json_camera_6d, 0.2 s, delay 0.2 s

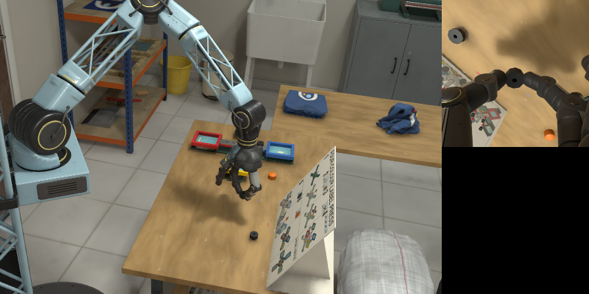R 74 146 1726, -4 87 49, -60 -41 69, 21, tips 0 -24 175, 30 96 176, 0 20 178, -30 95 176. Base. Camera 1117, 7 -85 -52
{"arm": {"position": [0.074, 0.146, 1.726], "rotation": [-0.802, 0.262, -0.537, -0.596, -0.413, 0.689], "gripper": 0.021, "thumb": [0.000, -0.024, 0.175], "index": [0.030, 0.096, 0.176], "middle": [0.000, 0.020, 0.178], "ring": [-0.030, 0.095, 0.176]}, "base": [0.000, 0.000, 0.000]}

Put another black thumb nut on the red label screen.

{"arm": {"position": [0.062, 0.076, 1.816], "rotation": [-0.544, 0.400, -0.737, -0.838, -0.300, 0.455], "gripper": 0.005, "thumb": [0.000, -0.016, 0.173], "index": [0.030, 0.095, 0.176], "middle": [0.000, 0.006, 0.173], "ring": [-0.030, 0.094, 0.176]}, "base": [0.000, 0.000, 0.000]}
